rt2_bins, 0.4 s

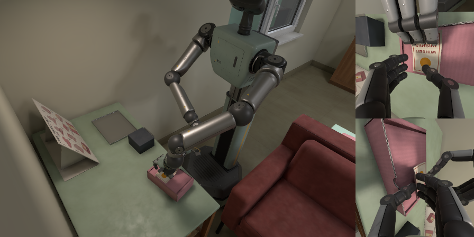R 581 185 868, 78 23 -58, 56 15 81, 0, tips 0 -5 143, 23 11 146, 0 9 145, -23 11 146. L 652 194 894, -8 -46 -88, -16 88 -45, 31, tips 0 25 145, 23 -23 146, 0 -23 146, -23 -23 146. Base. Camera 1029 762 1824, -46 -60 -65, -82 56 7

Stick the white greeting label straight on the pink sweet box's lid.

0 128 128 128 128 128 128 255 128 128 128 128 128 128 128 128 128 128 128 128 130 124 115 129 128 128 193 128 128 128 128 128 128 128 128 128 128 128 128 128 128 128
